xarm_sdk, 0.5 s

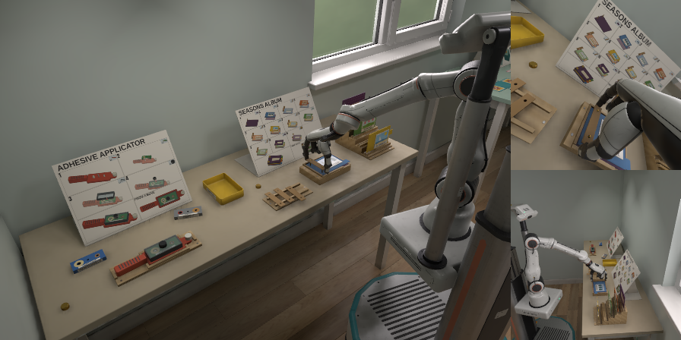R 503 295 66, 2 0 -100, 96 29 2, 70, tips 22 5 177, 21 127 178, 9 64 89, -15 60 79, -31 60 72. Base. Camera -716 944 924, 80 -25 -54, -32 -95 -4
arm.set_servo_cartesian([502.6, 295.4, 66.1, 178.9, 0.4, 106.6])
arm.set_gripper_position(434)
arm.move_thumb(22.1, 4.6, 176.9)
arm.move_index(21.4, 126.9, 177.6)
arm.move_middle(9.2, 63.9, 88.8)
arm.move_ring(-14.5, 60.5, 79.3)
arm.move_little(-31.1, 59.6, 71.9)
base.move(0.0, 0.0, 0.0)

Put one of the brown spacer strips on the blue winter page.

arm.set_servo_cartesian([502.8, 295.3, 58.9, 178.9, 0.4, 106.6])
arm.set_gripper_position(442)
arm.move_thumb(22.1, 3.5, 176.8)
arm.move_index(21.3, 128.4, 177.7)
arm.move_middle(9.2, 64.0, 88.7)
arm.move_ring(-14.4, 60.3, 79.3)
arm.move_little(-30.5, 59.5, 71.7)
base.move(0.1, -0.1, 0.0)
